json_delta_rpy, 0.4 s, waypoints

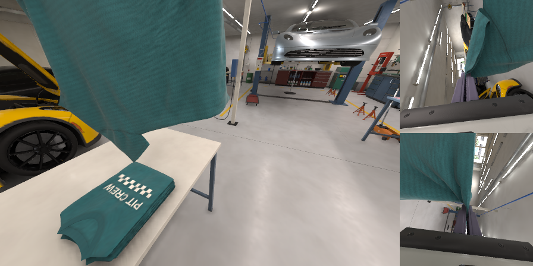R 552 6 803, 98 17 -8, 8 1 100, 4. L 554 532 827, 96 26 -9, -8 -2 -100, 3. Base. Head 7 29. Camera 161 11 539, 87 11 -48, 12 -99 0

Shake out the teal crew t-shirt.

{"right": {"position": {"x": -1.1, "y": 0.9, "z": 0.0}, "rotation": {"roll": 0.0, "pitch": 0.0, "yaw": -0.1}, "grip": 0.01}, "left": {"position": {"x": -2.2, "y": 1.7, "z": 0.0}, "rotation": {"roll": 0.0, "pitch": -0.1, "yaw": 0.0}, "grip": 0.00}, "base": {"forward": -18.7, "left": 0.2, "turn_left": -0.2}, "head": {"pan": 0.1, "tilt": 0.0}}
